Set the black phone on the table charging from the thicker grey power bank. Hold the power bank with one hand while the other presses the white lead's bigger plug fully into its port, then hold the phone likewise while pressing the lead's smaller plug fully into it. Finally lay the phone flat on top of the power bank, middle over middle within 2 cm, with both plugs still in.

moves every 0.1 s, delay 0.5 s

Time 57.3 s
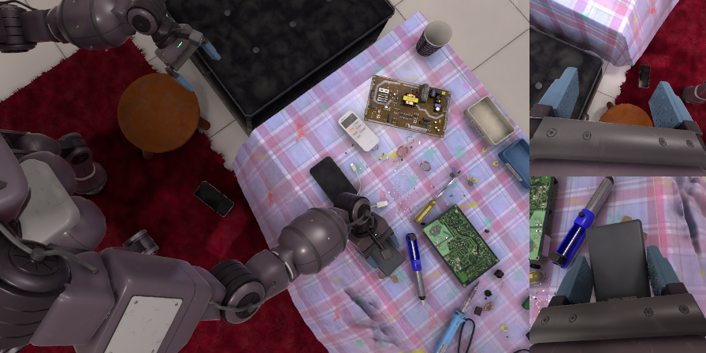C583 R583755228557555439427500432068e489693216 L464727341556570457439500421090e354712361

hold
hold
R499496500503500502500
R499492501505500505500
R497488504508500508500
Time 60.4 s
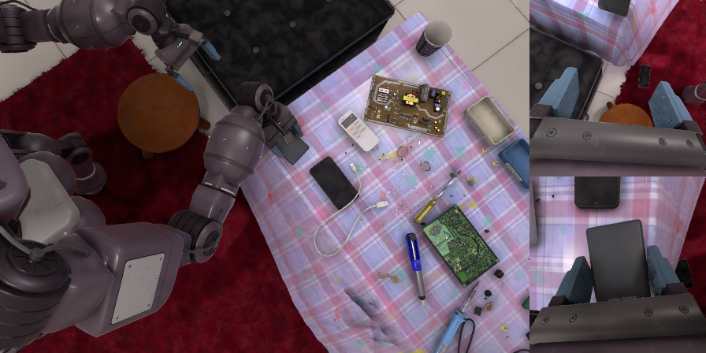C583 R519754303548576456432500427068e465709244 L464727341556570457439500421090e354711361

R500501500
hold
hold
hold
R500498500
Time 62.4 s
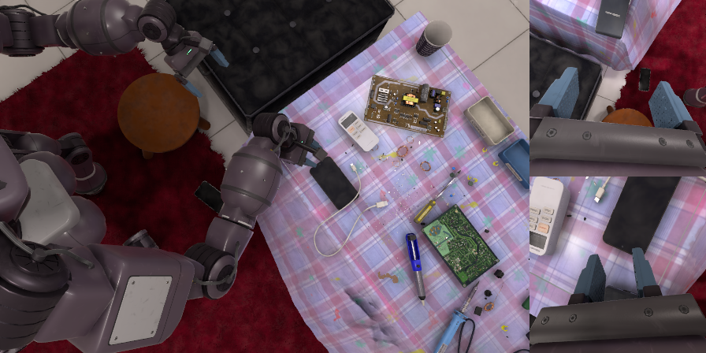C583 R540753292564575482471501404036e477703221 L472731336556570456438500422090e364713356

R531499481500481499500 L541519471500502500500
R531500482500480499500 L540518473500502500500
R531500481500480499500 L536517475
R531499481500481499500 L529513480501501500500
R530499482500481499500 L522510484e527485489
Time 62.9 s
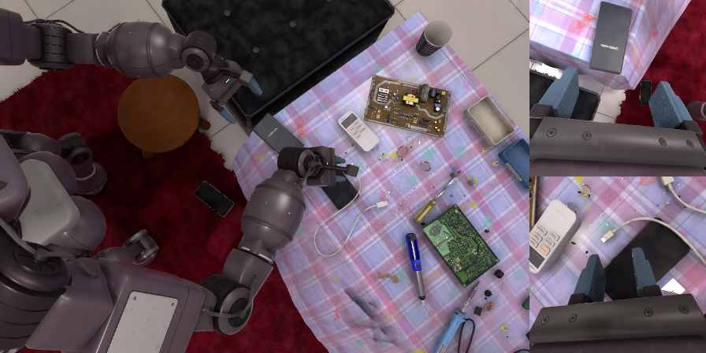C583 R555752283568573502502501400036e484696209 L492740323553571454435500424090e381711349

R528499483500482499500 L515507490
R525500483501484499500 L509504494500500500500
R520499486501487499500
R516499489500490499500
R510499493500494500500
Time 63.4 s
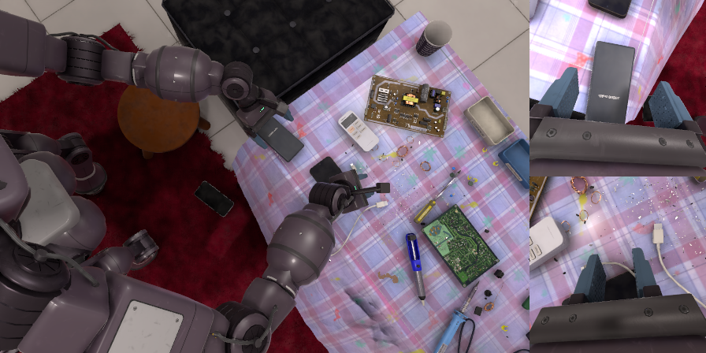C583 R571752274564572526537501407036e493684199 L511749309552571452432500427090e402704338

R506500496500497500500
hold
R500500500
hold
hold
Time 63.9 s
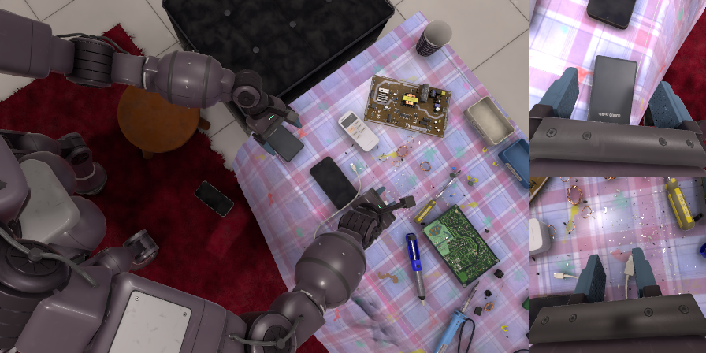C583 R584752266556570543561500421036e504668201 L516751307551571452432500427090e408700336

R500511501 L498510502
R501521501499499500500 L496520505
R501524501 L496525504
R502517500 L499519502500500499500
R500512499 L500512500
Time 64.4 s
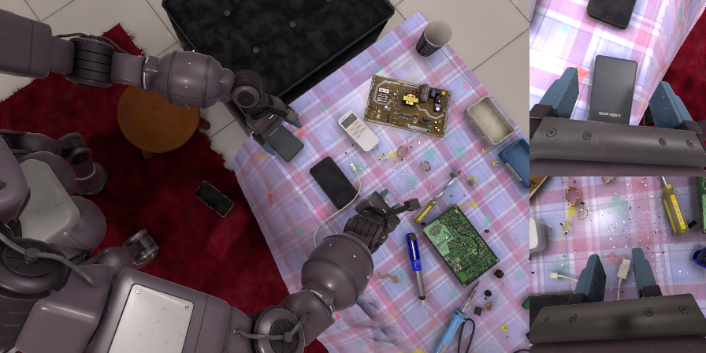C583 R585752265556570544562500422036e505667202 L515751307551571452432500427090e408701336

R501508500 L500509501
hold
L500501500
hold
R500502501500500500464 L500501500500500500466
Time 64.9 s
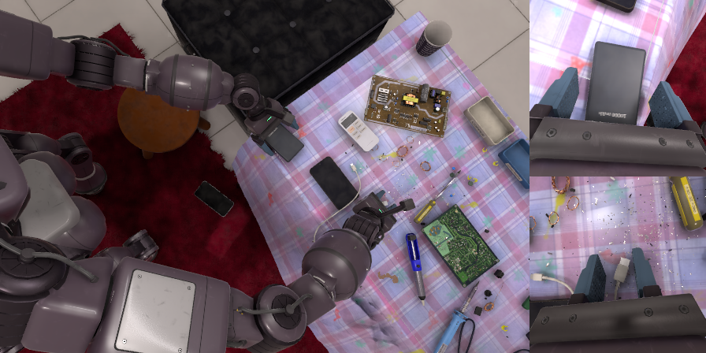C583 R586761265555571544563499422036e507669211 L514761308552571452432500427090e409700334

L500500500
L500500500
hold
hold
R501502500500500500500
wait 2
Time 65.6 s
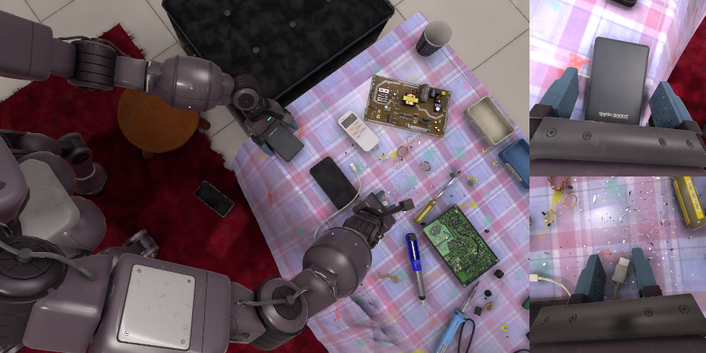C583 R586761265555571544563499422036e507668212 L514762308552570452432500427090e409700334

R500500501
R500491501 L501499500
R499481501500499500500 L500498500
R495474503500494500500
R489477507500489500500
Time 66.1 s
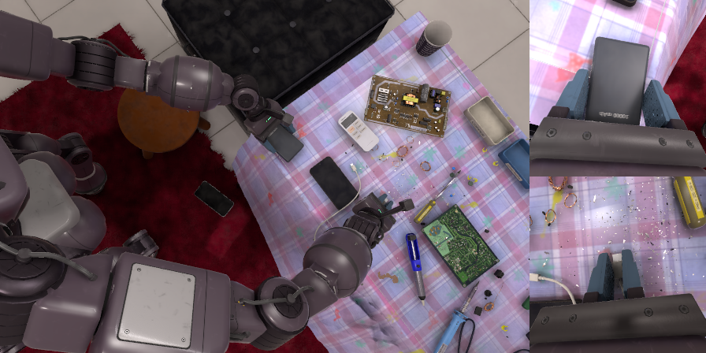C583 R586761265555571544563500422014e507668212 L514762308552570452432500427068e409700334

R485486509500486500500e515467503
R481495509500484500500e513473509
R480499509500482501500e511479512
R479499510500481501500e509483513
R479499510500480501500
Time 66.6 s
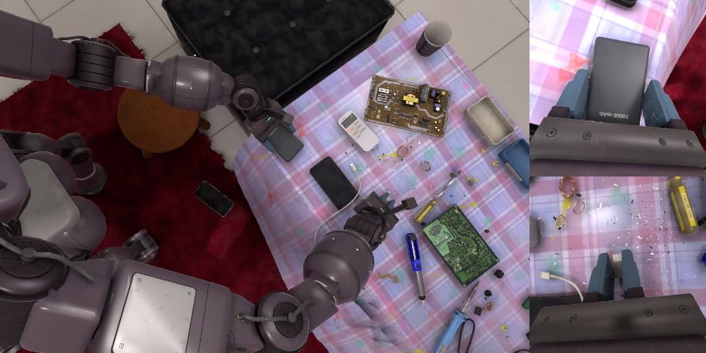C583 R585755266554571546565499424014e508665207 L514761308552571452432500427068e409700334

R479499511500480500500
R480500511500480500500
R479501511500481500500
R480500511500481501500
R479500510500481501500
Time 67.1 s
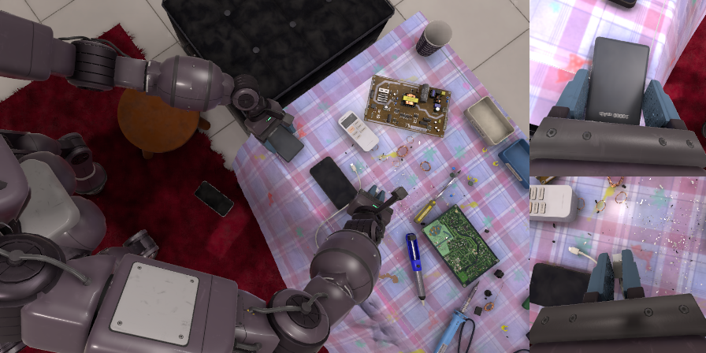C583 R575751271536571561586500450014e514651211 L514761308552571452432500427068e409700334

R480499510500481500500
R479500509500480500500
R479500510500480500500e502499515
R480500510500481500500e502499516
R480499510500481500500e502499515
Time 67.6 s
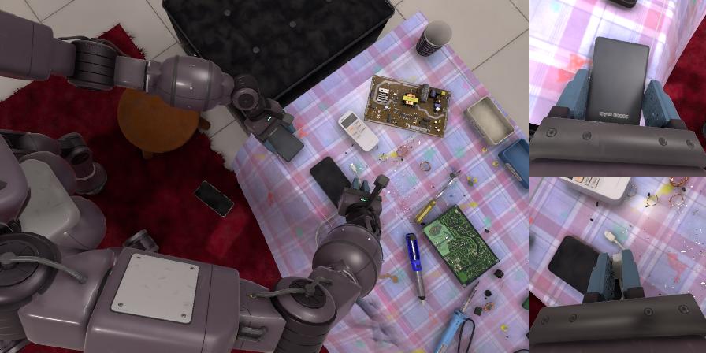C583 R564751277512571569599500483014e516648217 L514761308552571452432500427068e409700334

R479500509500481501500e501501514
R480500509500481500500e501501514
R480500508500481500500e501501515
R480499509500480500500
R480500508500480501500
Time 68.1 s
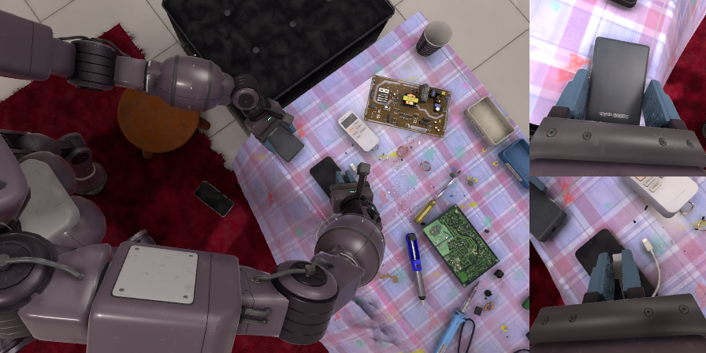C583 R553751282488571569598500518014e517647223 L514761308552571452432500427068e409700334

R480500509501482501500e498504511
R481501507500483500500e498505509
R484503506500486500500e498505510
R487504507500489500500
R489508506500492500500
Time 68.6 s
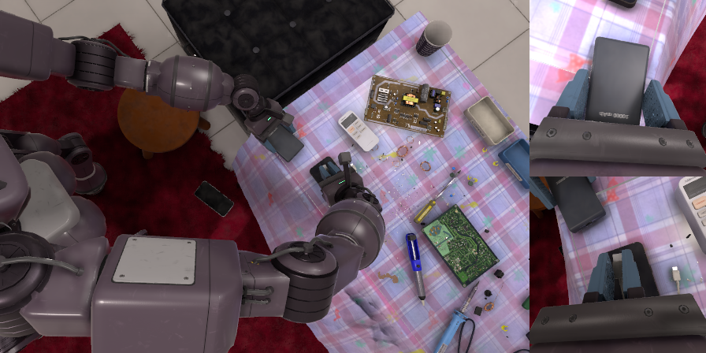C583 R544751286466571562588500548014e517648229 L514761308552571452432500427068e409700334

R491511506
R492514506
R493515506500500500500
R495512504
R496508503
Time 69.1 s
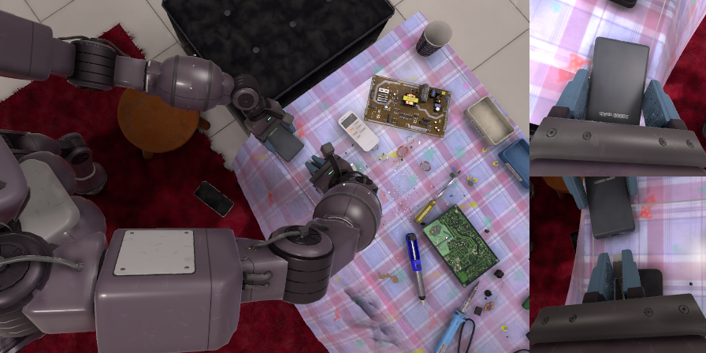C583 R534752290450571550571500570014e516650235 L514761308552571452432500427068e409700334

R498505502
hold
hold
hold
R500499502498501497500
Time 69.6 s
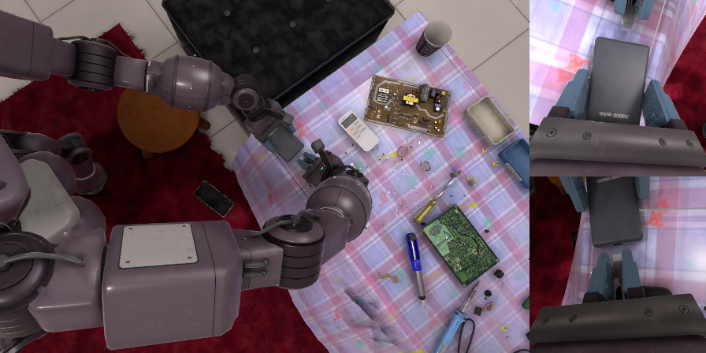C583 R530759293448571548568500573014e514657239 L514762308552571452432500427068e409700334

R499498503495502495500
R498497504494502494500
R498497504495503494500
R498499503495504495500
R498499503496504495500e503491498
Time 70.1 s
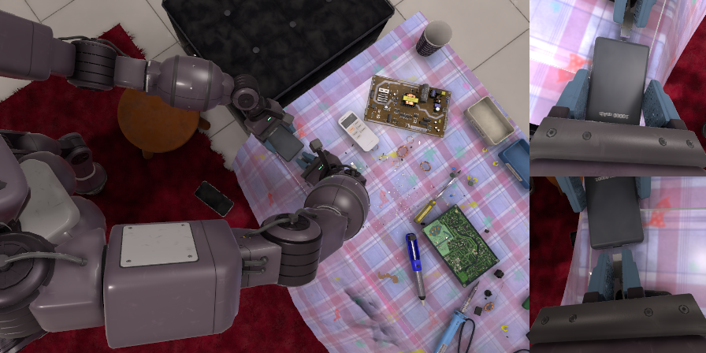C583 R530760294449571548569500573014e514656240 L514761308552571452432500427068e409700334

R498500504
R498500503
R497499501
R497497501500500500500
R497497500
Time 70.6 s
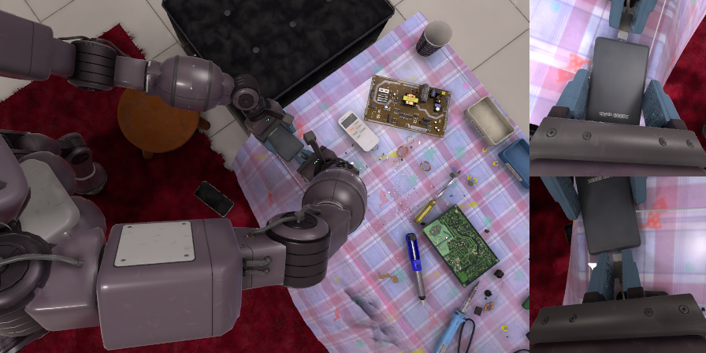C583 R529759296459580544573500569014e516649240 L514761308552571452432500427068e409700334

R496498499
R495498499
R495498499
R496499501502498504500
R497500501504496506500
